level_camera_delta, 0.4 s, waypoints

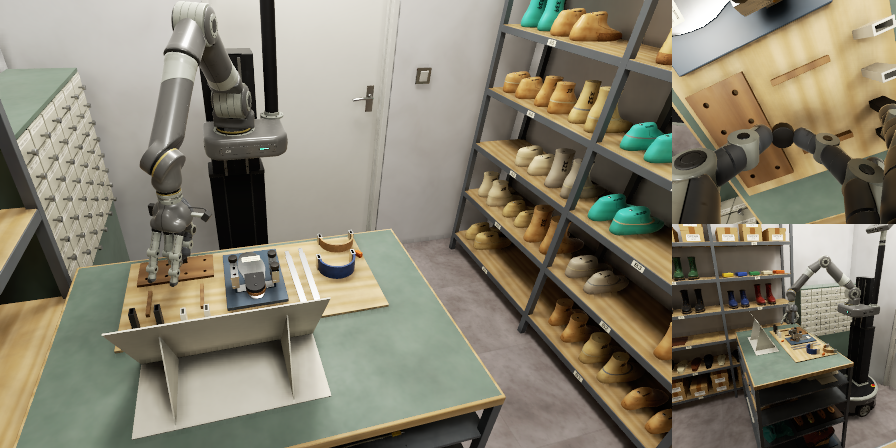R -394 724 930, 0 100 0, -19 0 -98, 19, tips 0 -23 175, 30 99 175, 0 19 178, -30 99 175. Base. Camera 858, 2 55 84, 100 -4 0

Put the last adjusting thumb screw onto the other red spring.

R552485487500415500485t500508497i500500500m500488496r500500500 B500500500
